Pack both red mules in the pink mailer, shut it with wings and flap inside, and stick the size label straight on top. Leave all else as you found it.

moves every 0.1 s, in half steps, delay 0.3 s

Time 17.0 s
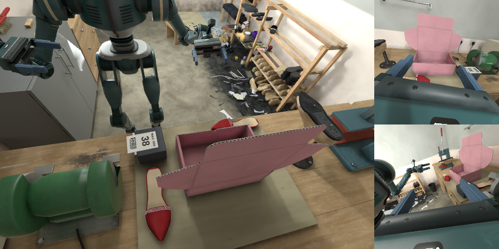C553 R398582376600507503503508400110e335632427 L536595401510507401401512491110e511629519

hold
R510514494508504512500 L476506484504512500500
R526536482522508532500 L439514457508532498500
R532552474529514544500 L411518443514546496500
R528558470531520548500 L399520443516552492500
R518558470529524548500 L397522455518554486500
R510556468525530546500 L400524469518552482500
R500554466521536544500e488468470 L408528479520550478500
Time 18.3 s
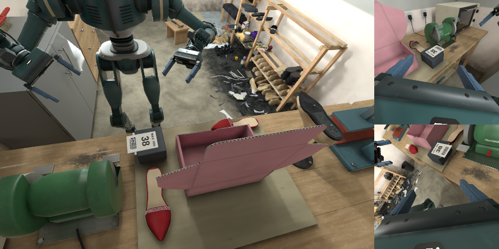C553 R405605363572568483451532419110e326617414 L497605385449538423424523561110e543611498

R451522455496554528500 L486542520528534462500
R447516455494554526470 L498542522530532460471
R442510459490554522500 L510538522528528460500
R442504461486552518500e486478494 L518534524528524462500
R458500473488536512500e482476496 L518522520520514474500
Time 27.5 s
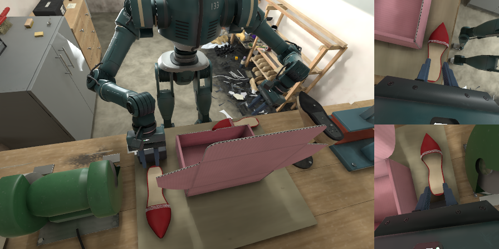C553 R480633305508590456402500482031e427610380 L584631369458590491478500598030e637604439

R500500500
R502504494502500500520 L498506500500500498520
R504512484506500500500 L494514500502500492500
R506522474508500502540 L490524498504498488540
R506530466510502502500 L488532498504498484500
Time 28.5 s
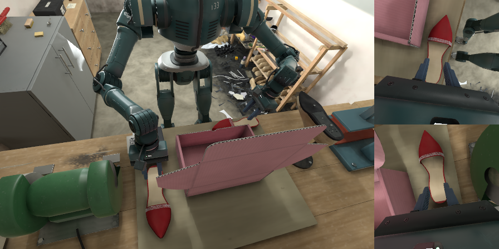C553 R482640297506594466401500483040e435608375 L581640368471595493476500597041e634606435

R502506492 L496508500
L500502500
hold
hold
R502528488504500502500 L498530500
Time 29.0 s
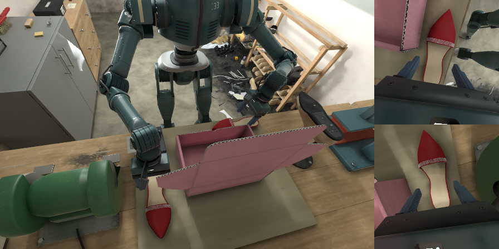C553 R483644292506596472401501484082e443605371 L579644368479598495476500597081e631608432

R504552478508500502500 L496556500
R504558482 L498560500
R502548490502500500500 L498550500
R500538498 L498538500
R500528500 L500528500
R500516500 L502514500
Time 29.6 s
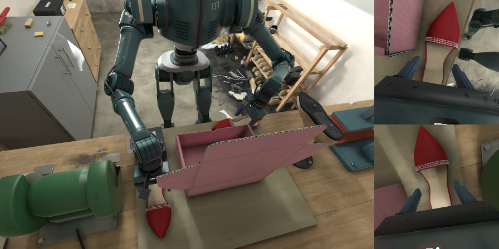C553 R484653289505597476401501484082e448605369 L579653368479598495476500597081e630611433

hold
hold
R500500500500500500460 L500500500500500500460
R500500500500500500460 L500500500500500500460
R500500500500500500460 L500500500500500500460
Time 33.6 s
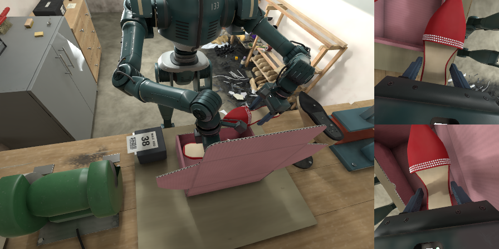C553 R534623311526596490503489401069e461591362 L581623354478597499479496598069e630593416

hold
hold
hold
R502532500500498500500
R506568502
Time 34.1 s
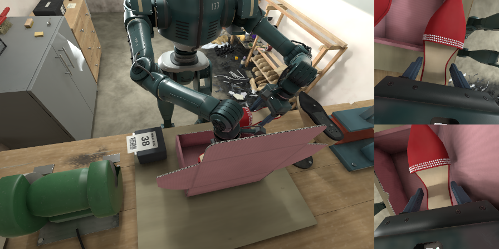C553 R544623307527596492516487402069e476584363 L581623353478597500479495598069e630592415

R506590502
R504590500
R500588502 L500498500
R500580502
R500558500
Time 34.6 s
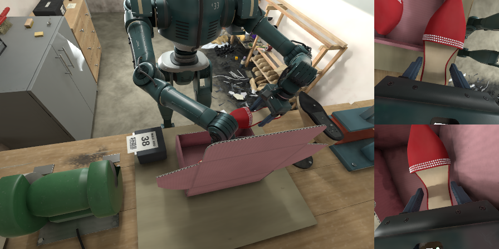C553 R545638307527596492517488402069e477589364 L581623353478597500479495598069e630592415

R500536500
R500522500
R500516500498500500511
R500508500
hold
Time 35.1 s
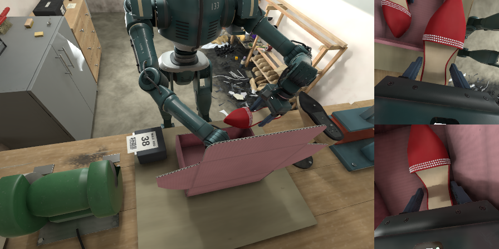C553 R545655307527596492517487402069e480595367 L582623353478597500479495598069e630592415

hold
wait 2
R500466502
R498430502e480484488
R494408500e478476486
R488402500e476470484
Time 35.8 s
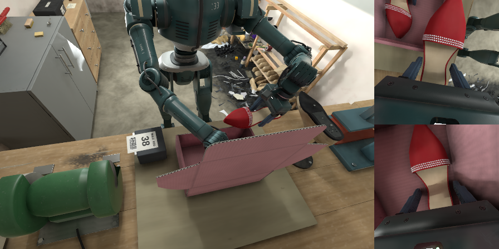C553 R545656307527596491517486402080e481596368 L581623353478597500479495598069e630592415

R468398496e464466482 L498500498
R450396493502500500492 L494500496
R434392491502502498500 L482498490502500500500
R422394493500506496491 L470500482
R414398491500510494500 L460500476502500500500
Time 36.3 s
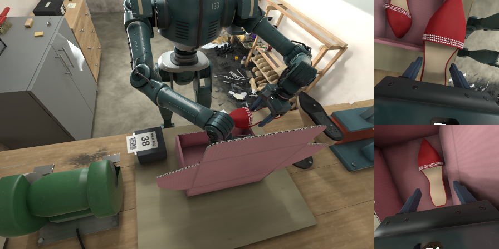C553 R541633307527596491517486402080e473590364 L581623353478597500479495598069e630592415

R410402489500514492492 L452500469502500502500
R408410487500518490500 L442500463504500502500
R406420483500520490496 L433502457504500500500
R410438471500520490500e452484505 L425502453504500500500
R421458459498520490495 L423500451504500502500
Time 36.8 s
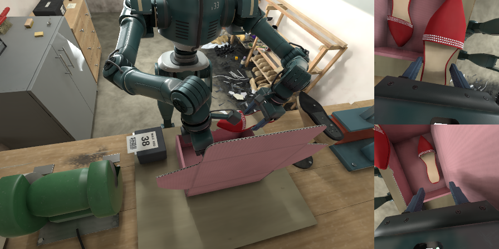C553 R523607305530595489511485402061e455581360 L574623348477597502479493597069e623592407

R429474447498520490500 L429502453504500502500
R433478439498520488500 L435502457
R445486445500518490500 L446500467502498500500
R459490455500514492500 L462500476
R478494476498508496500 L480500488
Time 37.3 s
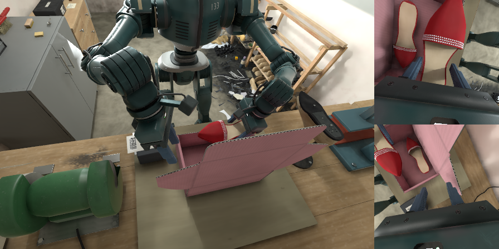C553 R497589295537591481489484402048e442576361 L554624335476597507479488597069e605589393

hold
L500498500
hold
L500504500
L500534502
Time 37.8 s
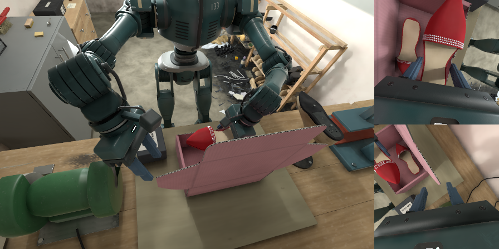C553 R488587286541588477478485404048e442572361 L545624329476597508478487597069e595587389

L502566502
L502588502
L500592500
L498590502
L500578500
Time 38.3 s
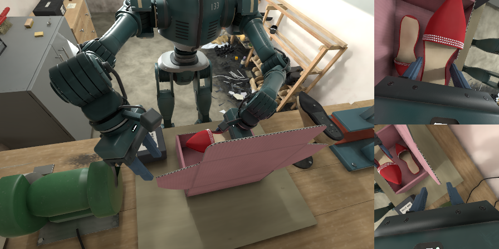C553 R488587286541588477478485404048e442572361 L545631329476597508478487597069e595590390

L500558500
L500538500
L500522500
L500516500500502500511
L500508500
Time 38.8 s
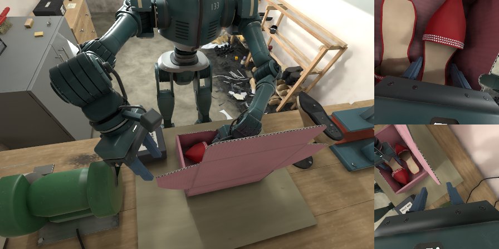C553 R488587286541588477478485404048e442572361 L545653330476597508478487597069e593599392

hold
hold
hold
hold
L500466498
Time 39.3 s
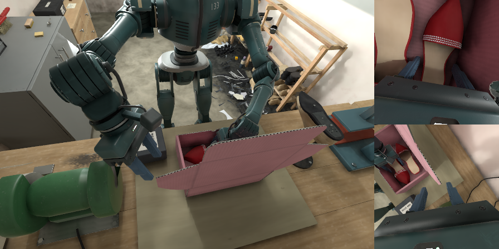C553 R488587286541588477478485404048e442572361 L545657330477597508479487597080e592600392

L502430498
L506406496e514468492
L514402498
L532398502
L552396507500498500492
L568394507498496500500
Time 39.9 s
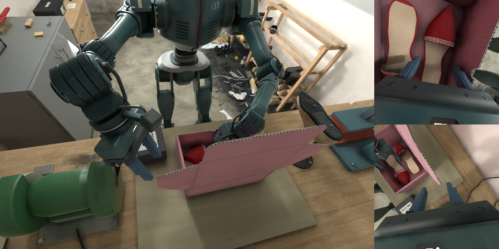C553 R488587286541588477478485404048e442572361 L546645329476597508479487597080e594596391

L578394505494492500487
L586398501492488500500e564446523
L590404499488486502493e564448527
L596410493486484502500e556456529
L598420485484480502495e550466533
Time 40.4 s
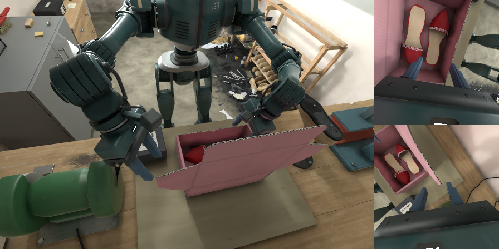C553 R488587286541588477478485404048e442572361 L560616330476597504475490596065e606584393

L594440469482478502500
L589458453482478502495
L587472437480478502500
L585480429480478502500
L573486435482482502500
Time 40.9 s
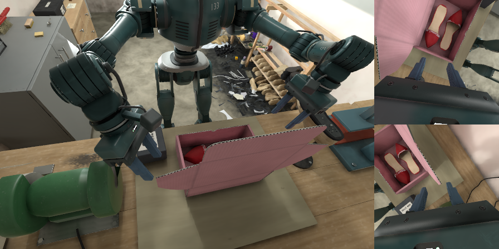C553 R488587286541588477478485404048e442572361 L586593327475596486460503591053e620573400

L555490449486486500500
L530494470492492500500
hold
hold
hold
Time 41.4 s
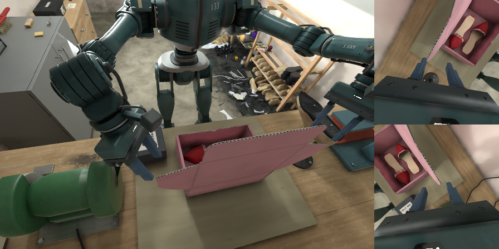C553 R488587286541588476478485404048e442572361 L606588313477592468445515582048e619567399

hold
hold
R508522494502500500500 L494524490
R516546488502500500490 L486546482502500500490
R520556490504502500500 L484556482504500500500
R518550496506502502478 L486550488506500500481
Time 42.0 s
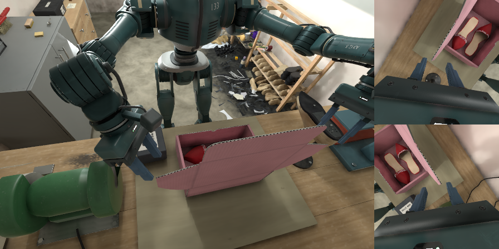C553 R488587286541588477478485404048e442572361 L608587311478591466443516581048e619567399

R516540500506500502500 L486540496506500502500
R514532504508500502482 L486534500508498502484
R510520512508500502500 L488520508508498502500
R506508522508502502482 L488506518508498502483
R504504532508504502500 L486504526508496502500
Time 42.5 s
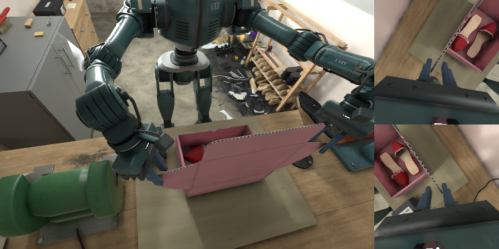C553 R493599284540590480477489403026e446576361 L604600307477592470443513581026e615571396

R502504536508510502500 L488504530508490500500
R502502538508526500500 L486502532506474500500
R508502538506542500500 L480502530506456500500
R516502536504552500500e480532512 L474504526504444500500
R520504534504556500500 L470504524504442500500
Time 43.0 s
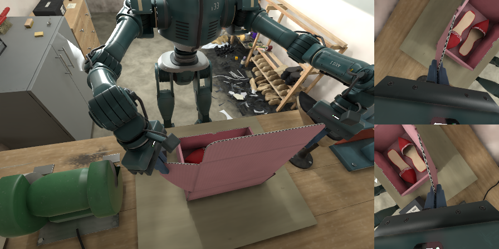C553 R495602291538591486474496403003e443579362 L601602312476594475440506580002e617573397

R526504532504558500500 L468504522502442500500
R528502530504558500500 L466502518502440500500
R532502528504558500500 L464502514502440502500e486508488
R534502524504558500500 L462502510502442502500e478506482
R534502520504554500500 L464502506502446500500e474502480
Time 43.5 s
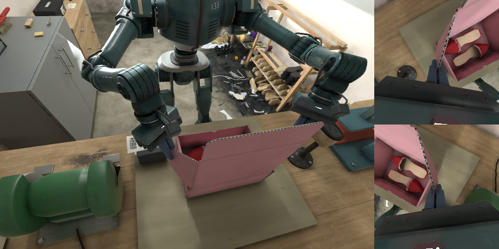C553 R499602300530591471433499426002e438587365 L593602319488593466409504542002e623578403

R532504518502548500500 L466504504500450500500e472500478
R528508518496542498500e526502494 L470506506494458500500e480508486
R522512520492532496500e508500498 L474510508490466500500
R514518522484522494500e488510506 L480516516482476498500
R506526526476516494500e470516512 L484522522474484496500
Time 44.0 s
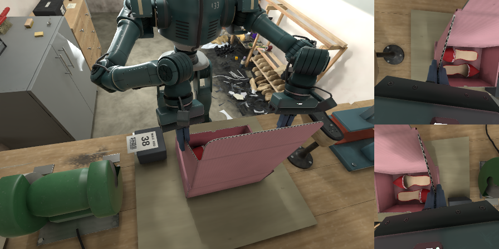C553 R507602306513591460405500470002e445589363 L584603321505593463401502490002e619579400

R502534530470508494500e456520517 L486530528468492496500
R498538530468504494500e454524521 L490534530466496494500
R494538528468498496500e456532527 L494534530468502494500
R490538526470494498500 L498534528470508492500
R490532520476490502500 L500528522478510492500
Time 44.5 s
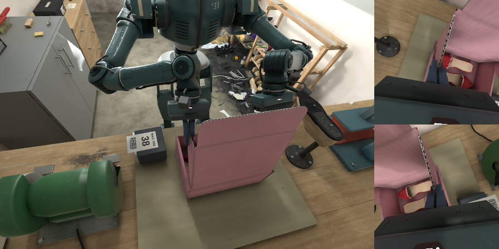C553 R510607312509580440401503490002e440592366 L578608325516582446405498469002e622586404

R490524512484490504500 L502520516484512492500
R494514506492492504500 L500510508
L498504504498504498500
hold
L498500500
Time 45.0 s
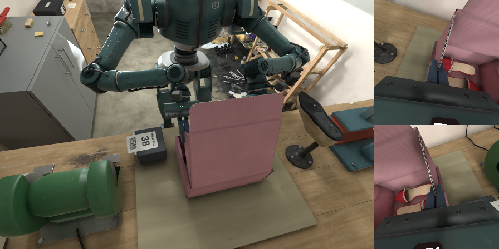C553 R508616318515561422401503484002e428600373 L578615331518564426403499475002e629594415

L498500500502502502520
hold
hold
hold
L502496504
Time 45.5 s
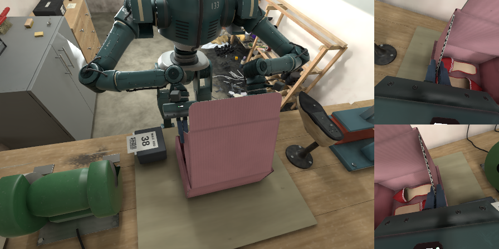C553 R507616318515559421402502483002e427600374 L578616332518563425403499477012e629594415

L502478536500502498500
L503456566500506496500
L511438564500514494500
L524430540502520492505
L538424510506534486500
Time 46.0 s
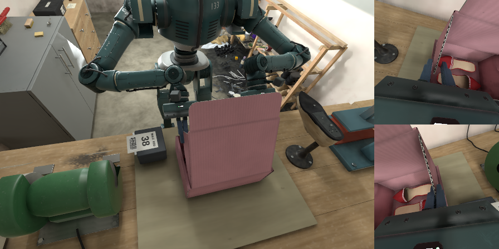C553 R507616318515559421402502482002e427600374 L578613337517563424402500478022e630593417

L546420487506550478506
L542422471506558476500
L526428462504560478506
L507430446504562476500
L493436436504562476507
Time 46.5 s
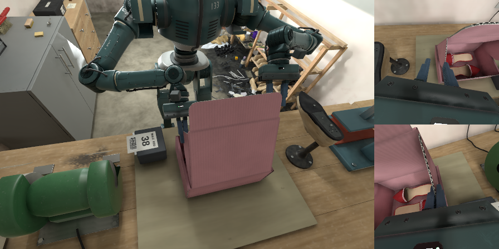C553 R507616318515559421402502482002e427600374 L585595343504565424401512504032e641581428

L477446434506562476500
L469458444504560476500
L454474461502560474500
L442488479502560474507
L430496485502558476500
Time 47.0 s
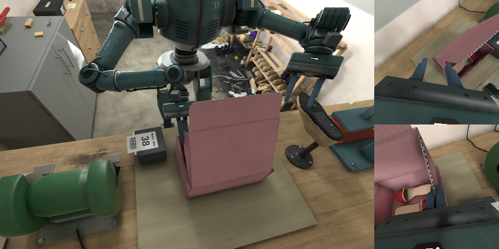C553 R507616318515559421402502482002e427600374 L585576327476572435427531561045e638572420

L426500489504554478500
L436508499508536486500
L450520511512516496500
L468534524514504502500
L478548528514500504500
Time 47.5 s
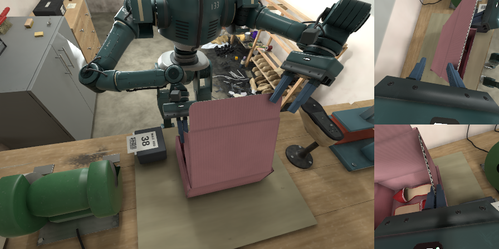C553 R507616318515559421402502482002e427600374 L568573322463581455475538589052e625566404

L486556524516500504500
L490562516516500504500
L494562504516500504500
L496558496516498504500
L498552488514498504500
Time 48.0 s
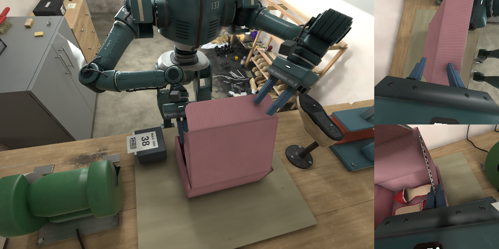C553 R507617318516558420402503483002e427600374 L562581328460585466478527594051e622568401

L500548484512498502500
L500542480510498502500
L500538478510498502489
L502532478510498502500
L506526478508498502500
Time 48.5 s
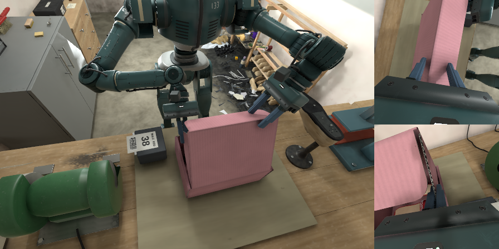C553 R507616318516559420402503482002e427600374 L562594326458588479478512597052e619573399

L504528486
hold
hold
hold
hold
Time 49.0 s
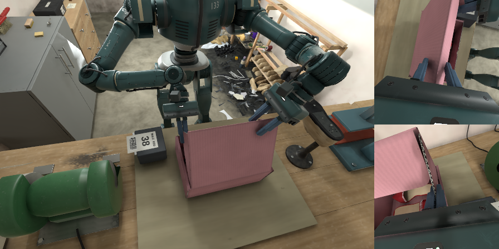C553 R507616318515559421402502483002e427600374 L562598322456588485478506597041e615574396

hold
R502500498504500502518 L502510498
R500498504 L502506500
R488496532508500504500
R471494560514500504500
R459496556514500504500
R452500535512500502504 L500508500
